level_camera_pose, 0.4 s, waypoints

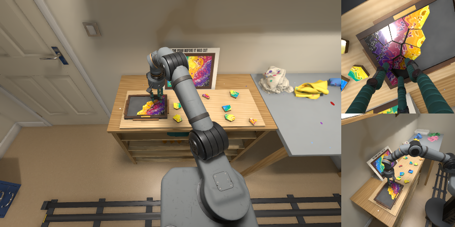R -89 730 642, -4 100 2, -95 -4 -31, 48. Base. Camera 813, 0 82 58, 100 0 0
R478682410496600502405496469048 B500500500

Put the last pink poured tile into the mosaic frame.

R499681415497600501400497502048
